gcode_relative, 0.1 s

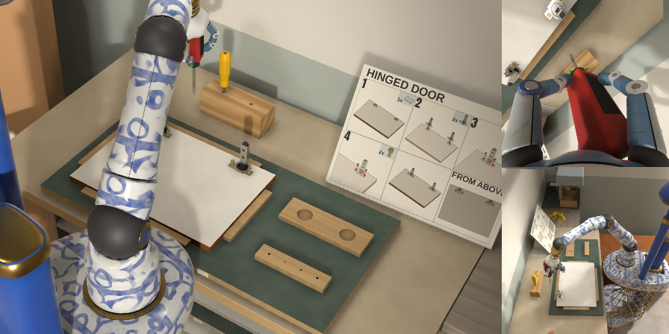R 593 320 262, 30 15 -94, 85 42 33, 43, tips 0 -29 145, 26 15 146, -25 14 145. Base. Camera -597 -817 1411, 57 46 -68, 65 -76 4

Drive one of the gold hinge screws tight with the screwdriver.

G91 G1 X-22.9 Y14.6 Z-0.2 A0.2 B-0.2 C3.5 S27.9
